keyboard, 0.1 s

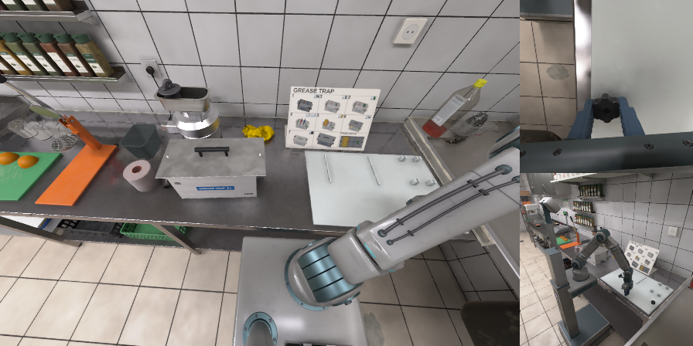R 583 674 246, 0 100 0, -8 0 100, 32. Base. Head 3 54. Camera 706, 0 81 58, 100 0 0

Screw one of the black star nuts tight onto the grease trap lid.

> r11 x10
